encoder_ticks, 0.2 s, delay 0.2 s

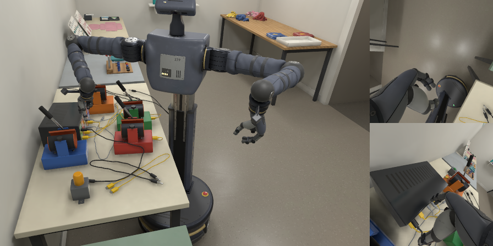R joints 82 94 -111 134 -114 101 3, 237 -450 965, 11 1 -99, -73 -68 -8, 93, tips 15 -7 124, 24 101 125, 6 101 126, -10 40 66, -21 39 59. L joints 102 70 -95 96 -77 108 -65, 441 372 1132, -23 -63 -74, 14 -78 62, 28, tips 15 -25 125, 24 -68 126, 6 -68 126, -10 -40 66, -22 -39 59. Torso joints 792. Base. Camera 1341 370 1711, -83 -20 -52, -26 97 4
2976,3119,779,3577,751,3197,2084,93,15,-7,124,24,101,125,6,101,126,-10,40,66,-21,39,59,3203,2847,963,3137,1175,3277,1311,28,15,-25,125,24,-68,126,6,-68,126,-10,-40,66,-22,-39,59,792,0,0,2048

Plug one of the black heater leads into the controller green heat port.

3005,3287,789,3537,592,3049,1565,96,15,-13,123,24,105,124,6,106,125,-10,40,65,-21,40,58,3195,2847,972,3137,1172,3278,1312,28,15,-25,125,24,-68,126,6,-68,126,-10,-40,65,-21,-40,58,793,0,0,2048
